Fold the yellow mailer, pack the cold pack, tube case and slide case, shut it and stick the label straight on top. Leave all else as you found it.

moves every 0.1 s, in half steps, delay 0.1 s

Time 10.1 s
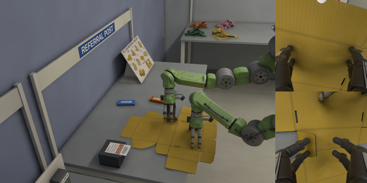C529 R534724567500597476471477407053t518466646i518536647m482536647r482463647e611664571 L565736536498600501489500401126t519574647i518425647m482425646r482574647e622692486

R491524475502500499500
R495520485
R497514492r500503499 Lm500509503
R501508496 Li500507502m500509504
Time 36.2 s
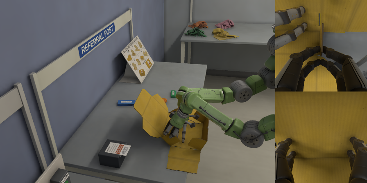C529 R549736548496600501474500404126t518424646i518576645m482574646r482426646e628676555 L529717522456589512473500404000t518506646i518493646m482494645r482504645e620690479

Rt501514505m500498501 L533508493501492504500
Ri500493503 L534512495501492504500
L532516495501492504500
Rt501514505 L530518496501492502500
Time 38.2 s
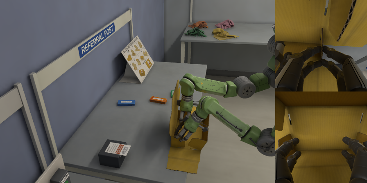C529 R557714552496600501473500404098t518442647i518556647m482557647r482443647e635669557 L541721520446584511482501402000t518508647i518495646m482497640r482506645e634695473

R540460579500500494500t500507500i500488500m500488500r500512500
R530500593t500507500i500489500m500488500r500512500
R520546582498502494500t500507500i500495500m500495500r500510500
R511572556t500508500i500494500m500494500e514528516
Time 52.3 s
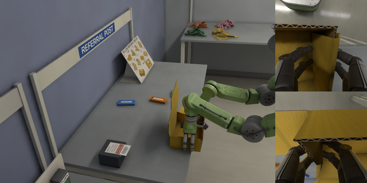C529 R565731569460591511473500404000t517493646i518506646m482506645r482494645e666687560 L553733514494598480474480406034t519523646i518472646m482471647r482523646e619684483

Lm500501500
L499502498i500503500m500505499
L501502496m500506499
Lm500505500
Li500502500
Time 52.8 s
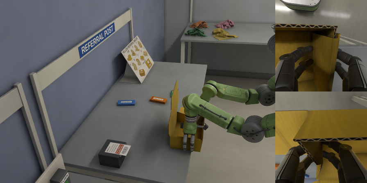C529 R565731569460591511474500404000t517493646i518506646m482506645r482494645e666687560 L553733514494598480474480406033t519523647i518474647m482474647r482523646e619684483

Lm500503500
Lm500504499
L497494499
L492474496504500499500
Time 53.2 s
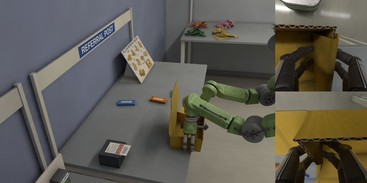C529 R565731569460591511474500404000t517493646i518506646m482506645r482494645e666687560 L553733514494598480474480406032t519523647i518475647m482476647r482523646e619684483

L488450496508500497500i500499500
L485440494509500497500i500499500m500503499
L485438494509500497500m500504499
L487440492509500497500i500501500
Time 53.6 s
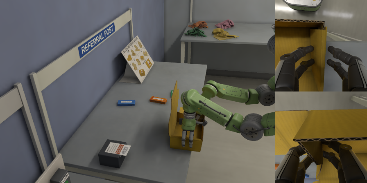C529 R565731569460591511474500404000t517493646i518506646m482506645r482494645e666687560 L551723513496599486473486405032t519523647i518475647m482476647r482523646e616679483

L488446489509500497500i500502500
L489466481508500497500
L491488474506500498500i500502500m500499500
L496504482m500498501
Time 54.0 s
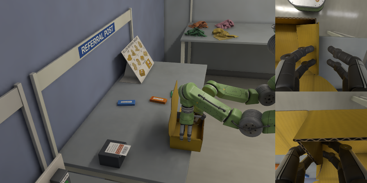C529 R565731569460591511474500404000t517493646i518506646m482506645r482494645e666687560 L548713510498600493473492404031t519523647i518476647m482480646r482523646e614675481

L500512494
L502520499
Ri501471482m501470481r501531481 L504528499
L505532496i500497501m500497501
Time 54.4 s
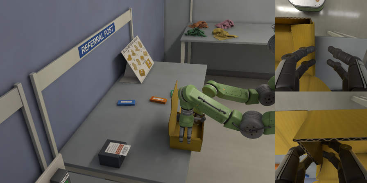C529 R565731569459591511474500404000t517493646i518506646m482506645r482494645e666687560 L548715509498600494473494404027t519523647i518480645m482481645r482523646e615676480

L504536494i500495502m500495502
L504534494i500493503m500493503
Li500491505m500491504
Li500490505m500489504
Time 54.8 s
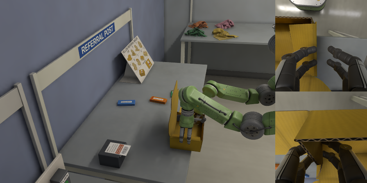C529 R565731569459591511474500404000t517493646i518506646m482506645r482494645e666687560 L548716510497600495473495404024t519523647i518483643m482483644r482523646e615677480

Li500489506m500488505
L504532494i500487506m500487505
Li500486506m500486505
Li500485506m500485505
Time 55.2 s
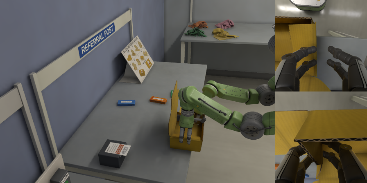C529 R565731569459591511474500404000t517493646i518506646m482506645r482494645e666687560 L548716509497600495473495404025t519523647i518482644m482482644r482523646e614677480

L505536496i500485506m500484505
L507542495i500484506m500484505
L507546495i500483507m500483506
L507548495i500482507m500482506
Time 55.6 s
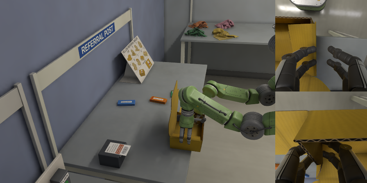C529 R565731569459591511473500404000t517493646i518506646m482506645r482494645e666687560 L548716509497600496473495404025t519523647i518482644m482482645r482523646e615677480

L507548495495500498500i500480507m500480506
Li500479507m500479506
Li500478507m500478506
L507542495i500477507m500477506
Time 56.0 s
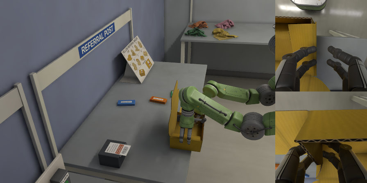C529 R565731569459591511473500404000t517493646i518506646m482506645r482494645e666687560 L548715509497600497473496404025t519523647i518482644m482482645r482523646e615677480

Ri501471482m501469480r501531481 L504522494i500477507m500476506
L503504497t500503500i500474506m500473504r500503500
L502498499t500509500i500469502m500469501r500509500
Re502504499 L506498504499500498500t500514500i500467498m500467497r500514500e506486500
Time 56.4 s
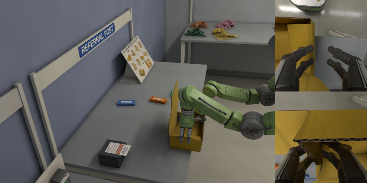C529 R565731569460591511473500404000t517493646i518506646m482506645r482494645e666688560 L548714508498600495474495404037t519525647i518471650m482470649r482524646e614675480

Ri501471483m501470481r501531481 L514506516511500496500t500516500i500463495m500467495r500517500e510496492
L516512522521500495500t500513500i500492496m500498497r500514500e514512487
L518516521527500493500t500507500i500510499m500511500
Ri501471482m501469480r501531481 L517516519529500492500i500516500m500514501
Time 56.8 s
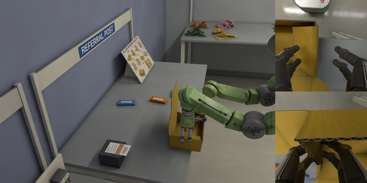C529 R565731569460591511473500404000t517493646i518506646m482506645r482494645e666688560 L550715512502600506473506404084t519543647i518442646m482444646r482542647e616677478

L518518521531500491500m500509500r500501500
L515520520527500493500t500497500i500501500m500502500r500496500
Ri501471482m501469480r501531481 L508524512516500497500t500491500i500503500m500505500r500491500
Ri501471482m501469480r501531481 L503530503t500489500i500508500m500510500r500488500
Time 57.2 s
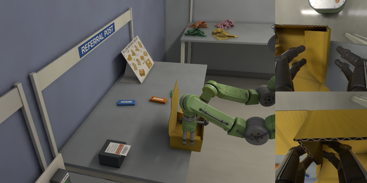C529 R565731569460591511473500404000t517493646i518506646m482506645r482494645e666688560 L554719517507596526474527407072t519542647i518454647m482455647r482542647e618683475

Ri501471482m501469480r501531481 L499536496496500501500t500488500i500512500m500512500r500488500
Ri501471482m501469480r501531481 L497538492489500504500t500494500i500512500m500512500r500490500
Ri501471482m501469480r501531481 L497530491480500505500t500495500i500512500m500507500r500495500
Rt500522486i501471482m501469480r501531481 L498524488473500507500t500498500i500501500m500501500r500499500
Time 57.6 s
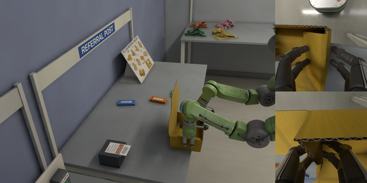C529 R565731569460591511473500404000t517493646i518506646m482506645r482494645e666688560 L554727516506598521474522406048t519530647i518466647m482467647r482529647e619685475

Ri501471482m501469480r501531481 L499522498463500511500t500494498i500505498m500506498r500493498
Ri501471482m501469480r501531481 L503522508460500512500
Rt501522487i501471482m501469480r501531481 L501520510462500511500t500493498i500509498m500510498r500490498
Ri501471482m501469480r501531481 L503518509469500509500t500495499
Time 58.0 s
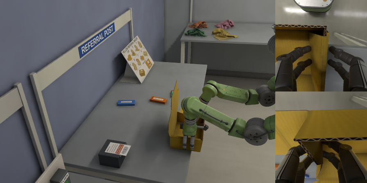C529 R565731569460591511473500404000t517493645i518506646m482506645r482494645e666688560 L554731515498600495473494404037t519524645i518471645m482472645r482522645e619684481

Ri501471482m501469480r501531481 L502510506479500505500t500495500i500506500m500506500r500495499
Rt500522487i501471482m501469480r501531481 L500506500489500504500t500495500i500505500m500506500r500494499
Ri501471482m501469480r501531481 L498502494498500501500t500494499i500506499m500506499r500492498
Ri501471482m501469480r501531481 L498502488504500499500t500493499i500507499m500508499r500489498
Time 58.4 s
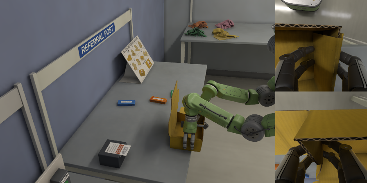C529 R565731569460591511473500404000t517493645i518506646m482506645r482494645e666688560 L554733515494598481474480406024t519519645i518478645m482479645r482518645e619683483

Ri501471482m501469480r501531481 L498500488508500497500t500493498i500509498m500509498r500489497
Ri501471482m501469480r501531481 L496498489511500496500t500493498i500510497m500511497r500490497
Ri501471482m501469480r501531481 L497496491516500497500t500493498i500510497m500511497r500489497
L498496494516500497500t500493498i500510497m500511496r500489496
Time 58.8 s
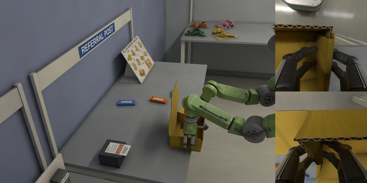C529 R565731569460591511473500404000t517493645i518506646m482506645r482494645e666688560 L553733513496599487474487404008t519510643i518486643m482486643r482509643e620684480

L499496498509500497500t500493498i500510497m500511496r500489496
L499498498504500499500t500493498i500511496m500513495r500488495
Lt500492497i500513495m500514494r500487494
Li500514494m500515493r500486493
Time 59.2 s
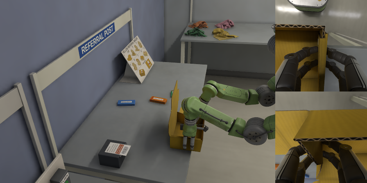C529 R565731569460591511473500404000t517493645i518506646m482506645r482494645e666688560 L553733513498600494473494404005t519508643i518487643m482487644r482508643e620684479

Lt500491496i500515494m500516493r500485493
Li500516493m500518492r500484492
L500500500498500501500t500490495i500517492m500519491r500483491
L501504502492500503500t500489494i500519491m500520490r500482490
L503508501486500503500t500488494m500521490r500480490
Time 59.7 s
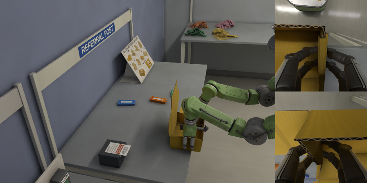C529 R565731569460591511473500404000t517493645i518506646m482506645r482494645e666688560 L553733513497600491474491404004t519508644i518488643m482488644r482508643e620684480

L503514503482500504500t500487493i500520490m500521489r500479488
L505518502482500504500t500486493i500521490m500522489r500478488
L504524501484502503500t500485492i500521490m500522489r500476487
L506528498490500501500t500484491i500521490m500522489r500475486
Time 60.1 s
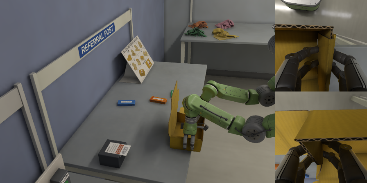C529 R565731569459591511473500404000t517493645i518506646m482506645r482494645e666688560 L553733513493598480474479406003t519508644i518489642m482489642r482508643e619683483

L506528498494500500500t500483491i500522489m500524488r500474485
Lt500482490i500523488m500524487r500473484
Lt500481490i500524488m500525487r500472483
Lt500480489i500524487m500526486r500471482
Lt500479488i500525486m500527485r500470481
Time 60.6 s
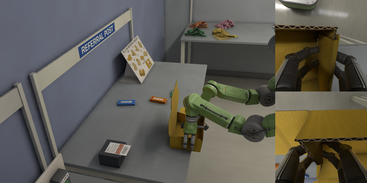C529 R565731569459591511473500404000t517493645i518506646m482506645r482494645e665688560 L553734513492597478474476406003t519509644i518490641m482490642r482509643e620684483

Lt500481489i500523488m500525487r500472483
Lt500485492i500518492m500519491r500477487
L505528496t500488495i500514495m500515494r500481491
Lt500490496i500511497m500512496r500484493
Lt500491497i500508498m500510497r500486494
Lt500492497i500506499m500508498r500487495
Lt500493497i500505499m500506498r500488495
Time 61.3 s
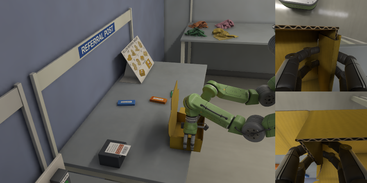C529 R565731569459591511473500404000t517493645i518506646m482506645r482494645e665688560 L553734514492597478474476406004t519510645i518491641m482490642r482510644e620684483

Li500504500m500505499r500489496
Lt500493497i500503500m500504499
R504518499501500502500 Lm500503500r500490496
R504520499502500506500 Lt500494497i500503500
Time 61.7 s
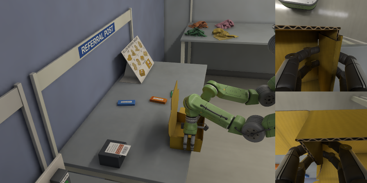C529 R565731569458590511473500404000t517493645i518506646m482506645r482494645e666689560 L553735514492597477474476406004t519511645i518490642m482490641r482511644e620684483

R506522498503500509500e529504498 Lt500494498r500490497
R506524498505500513500e535504498 Li500503500
R505524496504500511500
R505524496503500508500t501521488i500469480m500470482
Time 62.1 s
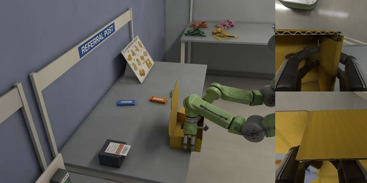C529 R565732569450585514473500404000t517493645i518506646m482506645r482493645e672689559 L553735514492597477474476406005t519511645i518490642m482490642r482511644e620684483

hold
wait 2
Lt500487494i500514494m500514494r500480490
L504518494t500477486i500527484m500528484r500467479
L504522494t500474483i500531480m500532480r500463474
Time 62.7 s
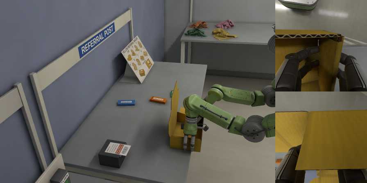C529 R565732569448584515473500404000t517493645i518505646m482506645r482494645e673690559 L553735513492597477474476406003t519510644i518490642m482491641r482510644e620684483

L504524494t500475484m500531481
L504528494t500474484i500530482
L506532494
L506536494
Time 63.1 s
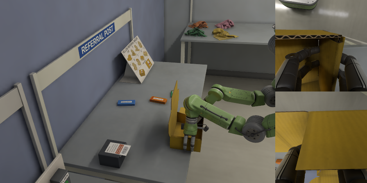C529 R565732569448584515473500404000t517493645i518506646m482506645r482494645e673690559 L553735514492597478474477406003t519510644i518491641m482491641r482510644e620684483

L508542493
L508544493
L508546493
L508548493
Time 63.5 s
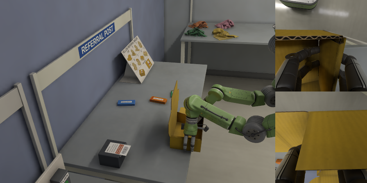C529 R565732569448584515473500404000t517493646i518506646m482506645r482493645e673690559 L553736514491597478474477406003t519510644i518492640m482492640r482510644e620684483

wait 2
L506534492t500479489i500522489m500523489r500469482
L504520492t500485493i500514495m500515495r500477489
L504516494t500491496i500506499m500507499r500486494
L502512495t500495498i500502501m500503501r500491497
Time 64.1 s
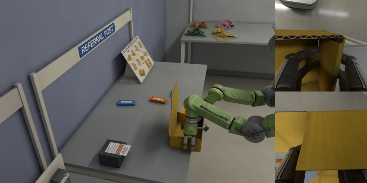C529 R565732569448584515473500404000t517493646i518505646m482506645r482494645e674690559 L553735514492597478474476406003t519510644i518491641m482491641r482510644e620684483

L502510495t500497499i500498502m500500502r500494498
Lt500499500i500497502m500498502r500497499
Li500496502m500497502r500499500
Lt500501500i500496501m500497501r500500501
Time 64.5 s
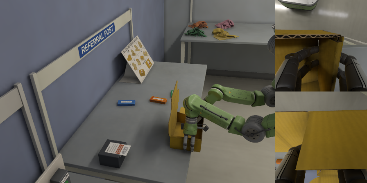C529 R565732569448584515473500404000t517493646i518505646m482506645r482494645e674690559 L553735513492597477474476406007t519511645i518488643m482488643r482510644e620684483

L503508497t500501501i500495502m500496502r500501501
Lt500502501i500494502r500501500
Lm500495502
Li500494502r500501500
Lm500494502
Li500494502r500501500
hold
Lr500501500
R498500501500500500500 L500500500500500500500
hold
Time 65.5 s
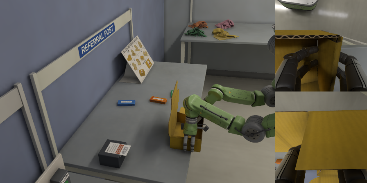C529 R565732569448584515473500404000t518493646i518505646m482506645r482494645e674690559 L553735513493597477474476406011t519513646i518486643m482486644r482513645e620684483

Lt500499500i500497502m500498501r500499500
R501504497 L501504497m500498501
hold
hold
